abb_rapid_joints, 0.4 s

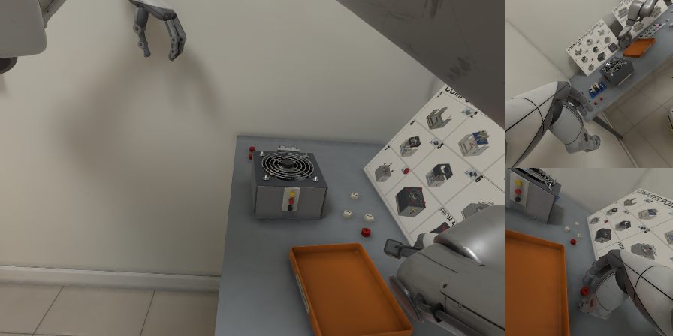R joints -5 68 -42 104 14 -21 48, 460 -452 18, 5 1 -100, 97 26 5, 30, tips 15 27 134, 26 73 135, 7 73 135, -11 45 67. L joints 15 39 -4 133 65 -94 -9, 502 256 270, 0 0 -100, -56 83 0, 49, tips 13 -18 134, 25 -84 135, 6 -84 135, -11 -84 131. Torso joints 849. Base. Camera -1 -447 438, 69 52 -50, 63 -77 7
T_ROB_R: MoveAbsJ [-4.8,67.7,-42.1,103.8,14.4,-20.6,48.0], vmax, fine, tool0;
T_ROB_R: g_MoveTo 30.0;
T_ROB_R: Set_thumb [14.7,27.0,133.9];
T_ROB_R: Set_index [26.2,73.1,135.4];
T_ROB_R: Set_middle [7.0,73.3,135.4];
T_ROB_R: Set_ring [-10.7,45.4,66.7];
T_ROB_L: MoveAbsJ [14.7,39.4,-4.2,133.1,64.9,-94.1,-9.4], vmax, fine, tool0;
T_ROB_L: g_MoveTo 49.2;
T_ROB_L: Set_thumb [13.3,-18.5,134.0];
T_ROB_L: Set_index [24.8,-83.9,135.5];
T_ROB_L: Set_middle [6.4,-83.8,135.2];
T_ROB_L: Set_ring [-11.3,-84.4,131.3];
Set_torso [849.1];
Set_base [0.0,0.0,0.0];

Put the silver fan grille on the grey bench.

T_ROB_R: MoveAbsJ [-5.1,69.8,-41.5,106.4,15.1,-21.6,48.8], vmax, fine, tool0;
T_ROB_R: g_MoveTo 29.7;
T_ROB_R: Set_thumb [14.8,26.8,134.0];
T_ROB_R: Set_index [25.2,73.2,135.4];
T_ROB_R: Set_middle [7.0,73.5,135.4];
T_ROB_R: Set_ring [-10.7,43.5,70.5];
T_ROB_L: g_MoveTo 49.4;
T_ROB_L: Set_thumb [13.1,-18.2,134.0];
T_ROB_L: Set_index [24.7,-83.9,135.2];
T_ROB_L: Set_middle [6.8,-83.8,135.3];
T_ROB_L: Set_ring [-11.3,-83.9,131.3];
